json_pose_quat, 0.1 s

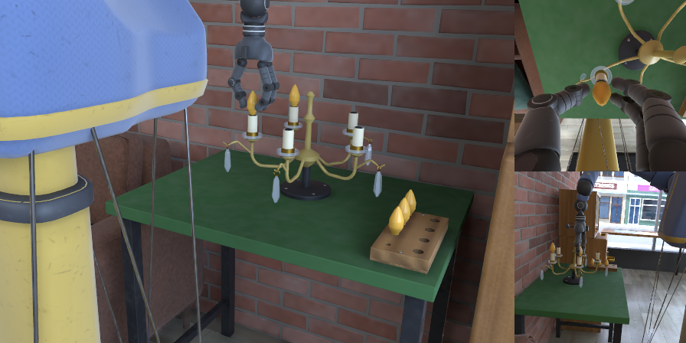R 642 44 254, -1 0 -100, 2 -100 0, 35, tips 0 -30 177, 15 28 178, -15 29 178. Base. Camera -544 -728 520, 80 51 -32, 54 -84 2
{"arm": {"position": [0.642, 0.044, 0.254], "rotation": [0.000, -1.000, -0.011, 0.003], "gripper": 0.035, "thumb": [0.000, -0.030, 0.177], "index": [0.015, 0.028, 0.178], "middle": [-0.015, 0.029, 0.178]}, "base": [0.000, 0.000, 0.000]}

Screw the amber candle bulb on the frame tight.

{"arm": {"position": [0.641, 0.043, 0.255], "rotation": [0.000, -0.972, -0.235, 0.003], "index": [0.015, 0.028, 0.179], "middle": [-0.015, 0.028, 0.178]}}
